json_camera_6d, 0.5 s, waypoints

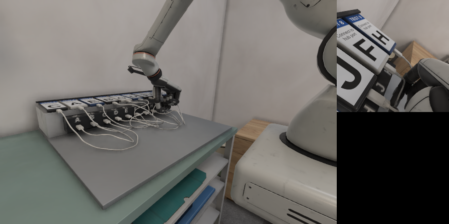R -20 -1 806, 0 95 30, 67 -22 71, 0, tips 23 58 155, 27 78 157, 9 63 94, -14 59 83, -31 58 76. Base. Camera 254, 5 -96 -27
{"arm": {"position": [-0.020, -0.001, 0.806], "rotation": [-0.743, -0.203, 0.637, 0.669, -0.219, 0.710], "gripper": 0.000, "thumb": [0.023, 0.058, 0.155], "index": [0.027, 0.078, 0.157], "middle": [0.009, 0.063, 0.094], "ring": [-0.014, 0.059, 0.083], "little": [-0.031, 0.058, 0.076]}, "base": [0.000, 0.000, 0.000]}

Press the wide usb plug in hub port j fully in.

{"arm": {"position": [-0.025, -0.003, 0.808], "rotation": [-0.750, -0.196, 0.631, 0.661, -0.223, 0.716], "gripper": 0.007, "thumb": [0.025, 0.045, 0.154], "index": [0.025, 0.087, 0.156], "middle": [0.009, 0.062, 0.104], "ring": [-0.014, 0.059, 0.092], "little": [-0.030, 0.056, 0.082]}, "base": [0.000, 0.000, 0.000]}
